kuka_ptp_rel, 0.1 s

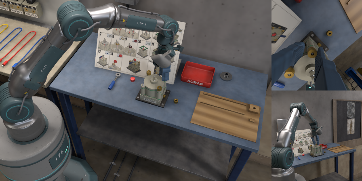R joints -44 39 76 -13 68 -162, 523 400 111, 10 -18 -98, 49 -84 21, 29. Torso joints 110. Base. Camera 730 -508 1055, -24 62 -75, 94 35 -1

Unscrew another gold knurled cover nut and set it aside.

PTP_REL {A1 0.12, A2 0.12, A3 -0.56, A4 0.24, A5 0.97, A6 2.36}
